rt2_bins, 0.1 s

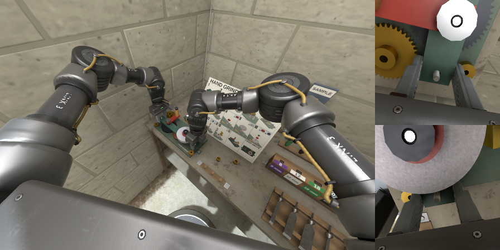R 483 49 48, 0 0 -100, 86 -51 0, 40. L 627 289 49, 0 0 -100, -86 51 0, 40. Base. Camera 126 16 622, 64 14 -76, 21 -98 0

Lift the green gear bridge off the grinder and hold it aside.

0 128 128 129 128 128 128 186 128 128 129 128 128 128 186 128 128 128
